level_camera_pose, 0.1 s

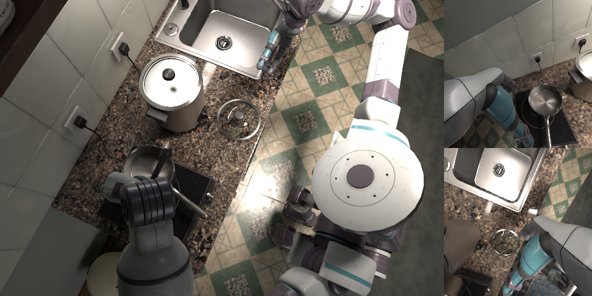R 144 968 571, -48 50 -72, 28 87 42, 119, tips 21 -14 152, 30 130 154, 6 130 155. L -207 824 129, 17 98 7, 97 -15 -20, 119, tips 21 14 152, 30 -130 154, 6 -130 154. Camera 2133, 0 96 28, 100 0 0
R536742393452550428528587542119t500500500i500500500m500500500 L448706282517598507597485480119t500500500i500500500m500500500

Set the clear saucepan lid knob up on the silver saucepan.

R536744393452550428528587542119 L457712292527596513596475490119
